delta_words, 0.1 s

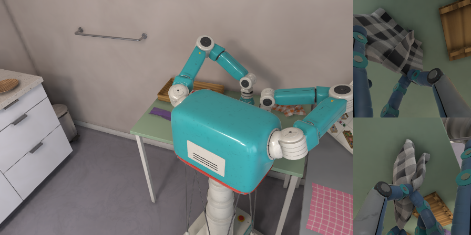R 337 953 1045, -10 99 9, -97 -12 21, 0, tips 0 -7 120, 85 0 117, 0 4 118, -75 0 122. L 295 952 1151, -2 99 -13, -100 -3 -5, 0, tips 0 1 120, 78 0 121, 0 -9 124, -76 0 122. Base. Camera 1095, -6 62 78, 100 9 0

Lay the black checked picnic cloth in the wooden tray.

R right 13 down 5 away 5 tipleft 1t500525479i500500500m500469469r500500500 L right 13 down 5 away 5 tipleft 1t500474476i500500500m500543453 B500500500
